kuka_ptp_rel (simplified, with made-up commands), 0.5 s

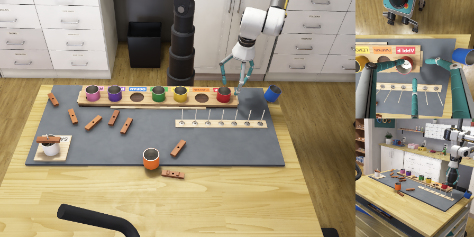R joints 86 -24 102 116 -83 -78 -79, 320 -429 953, -5 -1 -100, 97 -24 -5, 68, tips 0 -40 199, 35 21 200, -35 20 199. Torso joints 458. Base. Camera 334 -1473 1818, -15 67 -72, 97 26 3

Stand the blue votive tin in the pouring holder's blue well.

PTP_REL {A1 15.07, A2 -0.02, A3 21.55, A4 -17.87, A5 -26.01, A6 14.54, A7 29.77}
GRIP(68.7)
